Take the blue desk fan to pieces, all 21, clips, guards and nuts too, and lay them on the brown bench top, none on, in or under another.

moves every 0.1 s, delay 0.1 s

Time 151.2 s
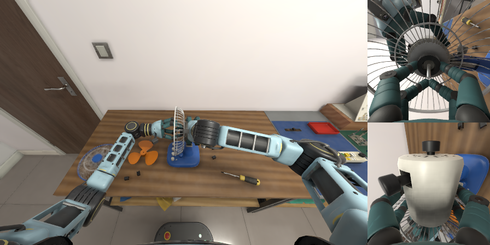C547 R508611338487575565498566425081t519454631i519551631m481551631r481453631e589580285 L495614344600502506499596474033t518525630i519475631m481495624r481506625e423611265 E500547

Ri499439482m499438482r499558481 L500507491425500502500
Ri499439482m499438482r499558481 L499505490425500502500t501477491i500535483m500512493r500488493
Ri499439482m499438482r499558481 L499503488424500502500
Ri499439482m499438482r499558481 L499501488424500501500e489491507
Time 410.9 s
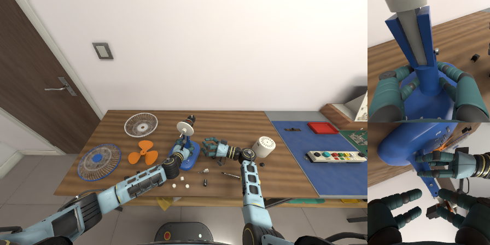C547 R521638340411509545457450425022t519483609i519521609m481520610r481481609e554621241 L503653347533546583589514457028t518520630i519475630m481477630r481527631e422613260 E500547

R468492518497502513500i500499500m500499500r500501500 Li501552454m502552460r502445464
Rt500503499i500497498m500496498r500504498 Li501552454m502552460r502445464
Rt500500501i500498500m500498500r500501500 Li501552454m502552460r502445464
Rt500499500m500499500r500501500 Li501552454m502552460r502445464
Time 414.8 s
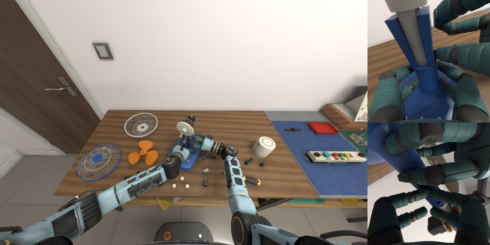C547 R507636348412497547464441428003t519491609i519510609m481510609r481490609e547619249 L503653346533546583589514457028t519519630i519475630m481477630r481527631e422613260 E500547

Rt500500499i500499499m500499500r500501500 Li501552454m502552460r502445464
Rt500502498i500496496m500497497r500503497 Li502552454m502552461r502445464
R499499499501500499500t500503498i500495497m500496497r500504497 Li502552454m502552461r502445464
R501499498505500497500 Li502552454m502552461r502445464
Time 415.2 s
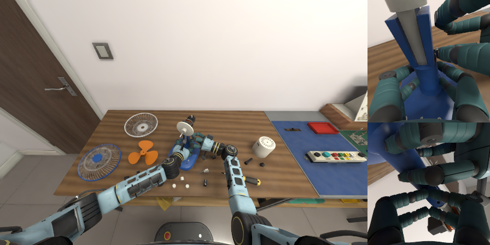C547 R507636348412497547464441428000t519492608i519508609m481507609r481493609e547619249 L503653347533546583589514457028t519519630i519475630m481477630r481527631e422613260 E500547

R502499498508500496500 Li502552454m502552461r502445464
R502499497510500495500t500504498i500494497m500496497r500504497 Li502552454m502552460r502445464
R502499497509500496500i500494496m500495497 Li502552454m502552461r502445464
Rt500504497i500493495m500495496r500505496 Li502552454m502552461r502445464
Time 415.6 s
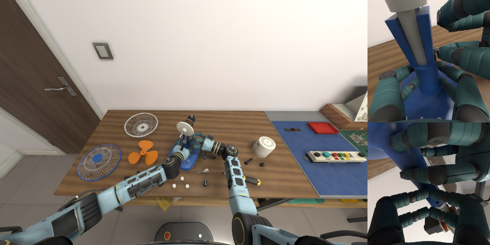C547 R507636348411497546461450423000t519493609i519508609m481506608r481494608e548619248 L503653346533546583589514457028t519519630i519475630m481477630r481527631e422613260 E500547

Rt500505497i500492494m500494496r500506496 Li502552454m502552461r502445464
Li502552454m502552461r502445464
Rt500506496i500491493m500493495r500507495 Li502552454m502552461r502445464
Li502552454m502552461r502445464
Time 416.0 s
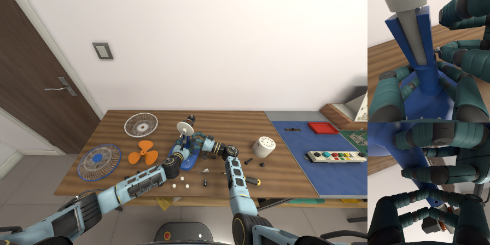C547 R508635347411497546460453421000t519493609i519508609m481506608r481494608e548619248 L503653346533546583589514457028t519519630i519475630m481477630r481527631e422613260 E500547

Rt500506495i500489492m500492494r500508494 Li502552454m502552461r502445464
Li502552454m502552461r502445464
R502499499t500507494i500488491m500491493r500509493 Li502552454m502552461r502445464
R507499496 Li502552454m502552461r502445464
R513500493t500508494i500487489m500490492r500510492 Li502552454m502552461r502445464
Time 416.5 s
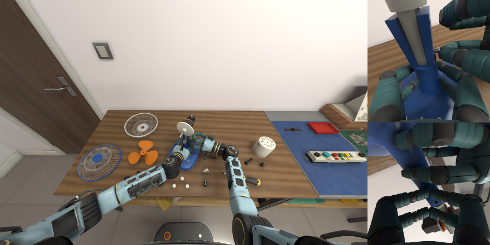C547 R508635347411497546460453421000t519493609i519508610m481505608r481495608e548619248 L503653346533546583589514457028t519519630i519475630m481477630r481527631e422613260 E500547

R517500491 Li502552454m502552461r502445464
R519500490 Li502552454m502552461r502445464
R519500491500500499500t500509493i500486488m500489491r500511491 Li502552454m502552461r502445464
R520501494500501497500 Li502552454m502552461r502445464
